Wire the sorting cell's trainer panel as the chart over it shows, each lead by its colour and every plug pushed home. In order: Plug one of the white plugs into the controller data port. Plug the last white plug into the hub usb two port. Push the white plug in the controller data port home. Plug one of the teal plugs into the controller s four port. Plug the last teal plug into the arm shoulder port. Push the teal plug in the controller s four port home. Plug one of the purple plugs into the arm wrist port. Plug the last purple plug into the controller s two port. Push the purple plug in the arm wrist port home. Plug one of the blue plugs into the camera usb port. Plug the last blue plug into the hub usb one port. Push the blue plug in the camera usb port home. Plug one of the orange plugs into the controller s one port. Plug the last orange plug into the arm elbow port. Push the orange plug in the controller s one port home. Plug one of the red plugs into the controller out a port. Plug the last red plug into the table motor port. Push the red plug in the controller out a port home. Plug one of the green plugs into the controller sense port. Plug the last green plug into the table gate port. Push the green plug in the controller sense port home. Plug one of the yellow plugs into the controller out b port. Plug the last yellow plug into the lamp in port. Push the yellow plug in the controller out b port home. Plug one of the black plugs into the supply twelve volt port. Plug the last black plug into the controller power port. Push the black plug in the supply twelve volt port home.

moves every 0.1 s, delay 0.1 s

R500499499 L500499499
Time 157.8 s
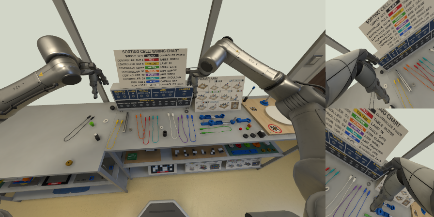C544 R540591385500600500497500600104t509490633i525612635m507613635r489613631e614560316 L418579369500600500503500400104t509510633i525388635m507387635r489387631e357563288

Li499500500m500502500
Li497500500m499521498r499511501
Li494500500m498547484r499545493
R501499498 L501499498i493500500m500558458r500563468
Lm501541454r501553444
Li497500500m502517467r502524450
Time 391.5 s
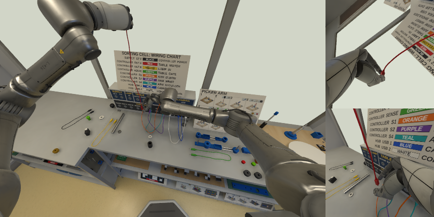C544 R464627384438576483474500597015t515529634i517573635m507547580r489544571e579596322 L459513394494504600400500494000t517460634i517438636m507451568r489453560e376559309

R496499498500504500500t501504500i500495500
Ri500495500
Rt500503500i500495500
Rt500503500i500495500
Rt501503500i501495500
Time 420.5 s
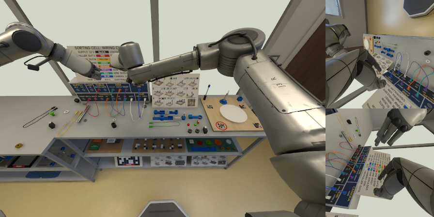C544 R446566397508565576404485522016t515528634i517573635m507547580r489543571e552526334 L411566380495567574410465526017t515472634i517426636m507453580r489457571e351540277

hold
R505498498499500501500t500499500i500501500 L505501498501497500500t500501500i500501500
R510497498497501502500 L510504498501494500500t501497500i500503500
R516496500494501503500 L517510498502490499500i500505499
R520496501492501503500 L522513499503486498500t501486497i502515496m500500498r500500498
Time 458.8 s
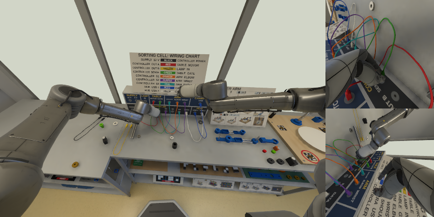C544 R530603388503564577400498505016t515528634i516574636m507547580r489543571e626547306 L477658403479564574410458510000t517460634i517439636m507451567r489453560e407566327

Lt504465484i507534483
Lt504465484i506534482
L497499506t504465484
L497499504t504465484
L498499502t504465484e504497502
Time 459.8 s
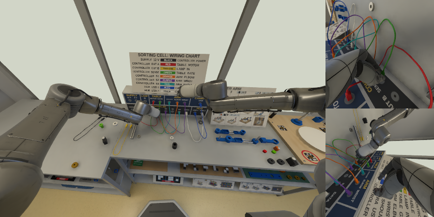C544 R530603387502564576400498505016t515528634i516574636m507547580r489543571e626547304 L477658401479563575410458511000t517459635i518439636m507451567r489453560e406565326

L499499503t502483494i503518493
L500499504t502482494
L500499504500501500500t502482494
L499498505t502479493i500521492
R499499499 L498498506t503476491i501524490
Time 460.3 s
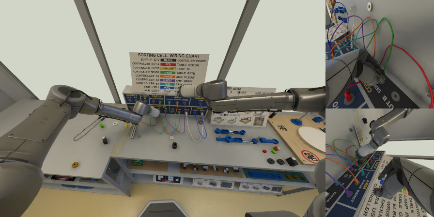C544 R530603387503564577400498505016t515528634i516574636m507547580r489543571e626547305 L477659402481562576410458512000t517460635i520439636m507451567r489453560e407566327

L498499506t503472488i502527487
Lt504469487i503531485
Lt504466484i504534482
Lt505464483i506535481
Lt505464483
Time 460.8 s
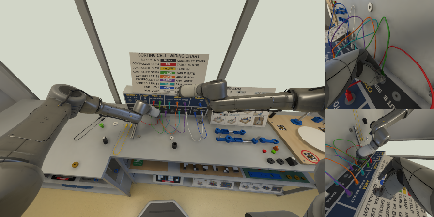C544 R530602388503564577400498505016t515528634i516574636m507547580r489543571e626547305 L478658403481563576410458513000t517460635i518440636m507451567r489453560e407565327

Lt504464483
L496499505t505464482
Lt505464482
L498499505t505464483
L499500505t505464483
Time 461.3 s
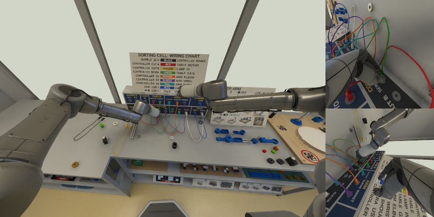C544 R530602388502564577400498505016t515528634i516574636m507547580r489543571e626547305 L477658403482563576410458513000t517460635i518440636m507451567r489453560e407565327

L499501505t505464483
L497502505t505464483
L496501505t505464483
L496500506t505464483
L497499507t505464483
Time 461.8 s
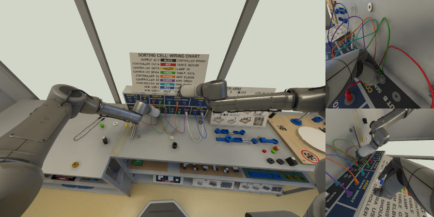C544 R530602388503564577400498505016t515528634i516574636m507547580r489543571e626547306 L478658403481563576410458513000t517460635i518440636m507451567r489453560e407565327

Lt505464483
L497500507t505464483
Lt505464483
Lt505464483
Lt505464483
L497500505t505464483
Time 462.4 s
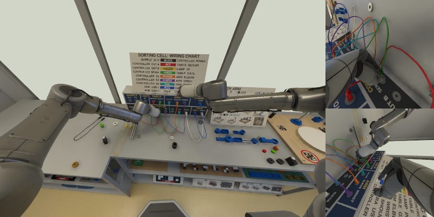C544 R530602388503564577400498505016t515528634i516574636m507547580r489543571e626547306 L478658403482563576410458513000t517460635i518440636m507451567r489453560e407565328

L497500502t505464483
L497500498t505464483
L498500495t505464483
L498499494t505464483
L499498493t504468486i506531485
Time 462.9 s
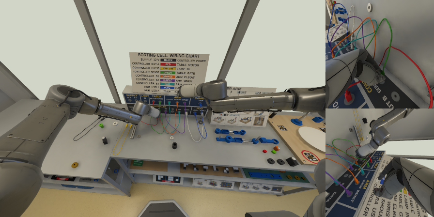C544 R530603387502564576400498505016t515528634i516574636m507547580r489543571e626547304 L477658401481562576410458513000t517460635i517440636m507451567r489453560e406566326

L499498494t502476491i504523490
Lt502481493i503518493
Lt502481494
Lt502481494
Lt502481493
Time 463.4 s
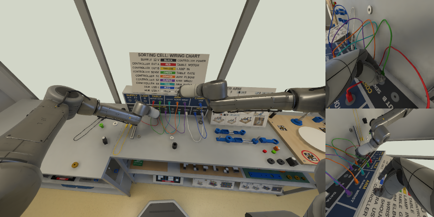C544 R530603387502564576400498505016t515528634i516574636m507547580r489543571e626547304 L477658400481562576410458512000t517461635i517439636m507451567r489453560e405566326

Lt502481493
L499499499504500499500t502481493
L498499501509500498500t502481493
L496500503508500498500t503478492i504521492
L497499505t503475491i505525490
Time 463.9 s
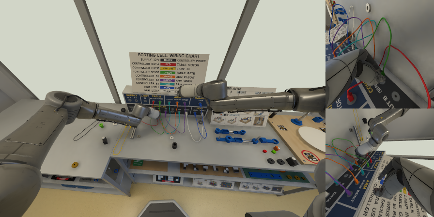C544 R530602387502564576400498505016t515528634i516574636m507547580r489543571e626547305 L477658401482556581410458509000t517460635i518439636m507451567r489453560e401572323

L499499505t502479493i503521492
L500499504t502481493i501519492
L499499503t502480493i503520492
L498499504t503476491i504523490
Lt503473489i505526488
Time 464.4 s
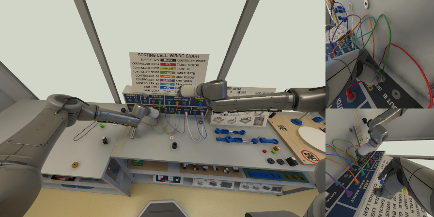C544 R530602387502564577400498505016t515528634i516574636m507547580r489543571e626547305 L477658403483556581409459509000t517460635i517439636m507451567r489453560e402573323

Lt504470487i506530486
Lt504467485i506533484
Lt505464483i507535482
Lt505463483i507536481
L499499502t505464483
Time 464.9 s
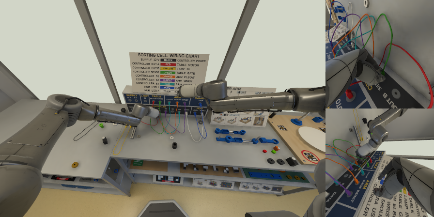C544 R530602387502564576400498505016t515528634i516574636m507547580r489543571e626547305 L477658403483556581409459509000t517460635i518439636m507451567r489453560e402573323

L499499503t505464483
L499499505t505464483
L498499506t505464483
Lt505464483
Lt505464483
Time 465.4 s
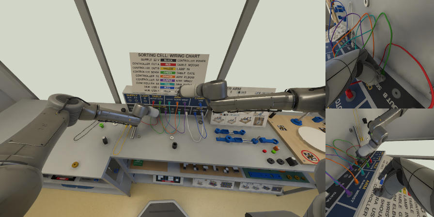C544 R530602388503564577400498505016t515528634i516574636m507547580r489543571e626547305 L477658405483556581409459509000t517460635i518439636m507451567r489453560e403573324

L498499503t505464483
L499499502t505464483
Lt504469486i506531485m500500502r500501502
Lt501486494i502514494m500501505r500503506
Lt500502498i500498498m500502510r500502507
Lt499506499i499494499m500501506r500503508
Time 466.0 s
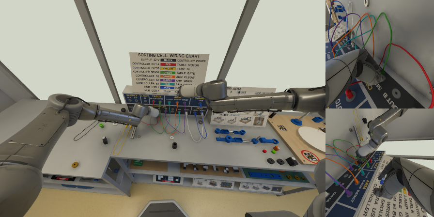C544 R530602387502564576400498505016t515528634i516574636m507547580r489543571e626547305 L477658404483556581409459509000t517460635i517439636m507452569r489454562e403573324

L499499501t499506500i499494499r500501508
Li499495500m500500502r500501507
L499500497t500501500i500498500r500500505
L499502495500501500500m500500502
L499502495m500500502
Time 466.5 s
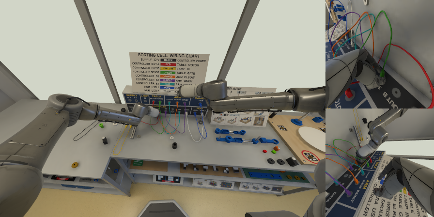C544 R530602387502564576400498505016t515528634i516574636m507547580r489543571e626547304 L476658404482556581409459509007t516466634i517433635m507453578r489457574e402573323

L499501497500501500500i500501500m500500502r500499500
Lr500500498
Lt500501500i500499500r500500497
Lt500498501i500502501
Lt500497501i500503501
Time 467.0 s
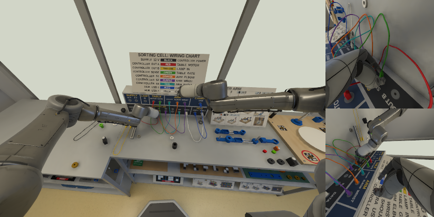C544 R530603387503564576400498505016t515528634i516574636m507547580r489543571e626547304 L476659404483556581410458510007t516466634i517433635m507453580r489457572e402574323

Lt501496500i500504500
Lt501494500i501506500
Lt501494500i501506500
Lt500500499
Lt502488497i502513496r500500499
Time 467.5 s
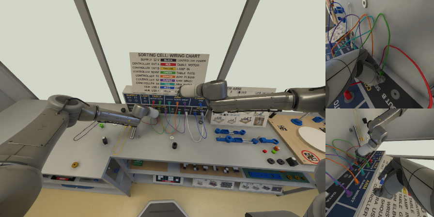C544 R530602387503564576400498505016t515528634i516574636m507547580r489543571e626547305 L476659403483556581410459510000t516461635i517438637m507453580r489457572e402574323

Lt503475490i504526489m500500497r500500497
Lt505463484i507535482r500500497
Lt504464483i506535481m500500496r500500497
L499499500499501500500t505464483m500500497r500500497
L499498503498503500500t505465483m500500497r500500497
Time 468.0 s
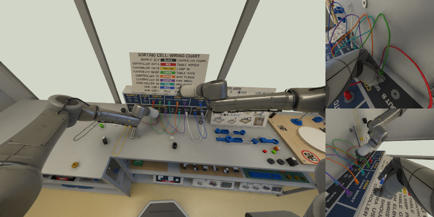C544 R530603387503564576400498505016t515528634i516574636m507547580r489543571e626547305 L476659404484556581410458511000t517460635i518440636m507453575r489457567e402573323

L498498505498505500500t505465483m500500497r500500497
L498497507498506500500t505465483m500500497r500499497
L497498508498505500500t505465483m500500497r500499497
L498498509498504500500t505465484m500500497r500499497
L498498509498504500500t504466484m500500497r500499497
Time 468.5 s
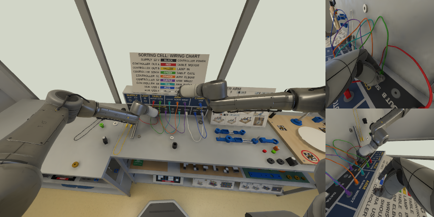C544 R530602388503564577400498505016t515528634i516574636m507547580r489543571e626547305 L476659405490559580411459519000t517459634i518439636m507453571r489456563e403570325

L499497509499504501500t504466484m500499498
L499498506499503501500t504466484m500499498r500499499
L499498506499503500500t504466484r499499499
L499499507500501500500t504466484
L500499507502498500500t504466484
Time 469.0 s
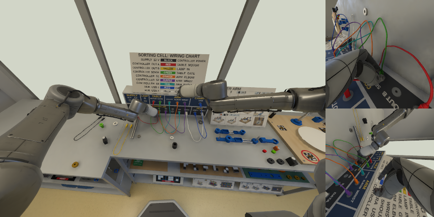C544 R530602388503564577400498505016t515528634i516574636m507547580r489543571e626547305 L476659406495562579412459526000t517458634i518438637m507452568r489454560e405565327

L500499506502496500500t504466484
L501500503502496500500t504466484
L500500503502497500500t503473488i505530485m500500501r501500501
L500499503t500491495i501511494m500503504r501501505
Lt498509500i499492499m500501507r501503508
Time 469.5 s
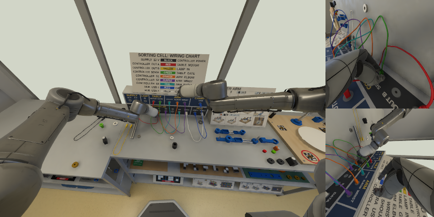C544 R530603388503564576400498505016t515528634i516574636m507547580r489543571e626547305 L476659406490560580411459520000t517459634i518438636m507452568r489454561e405568326

L500499503t498513500i499489499m499500510r500501506
Lt498515501i499488500r500501506
Lt497515501m500500505r500501506
Lt497515501i499498500m500500502
Lt498514502r500500504
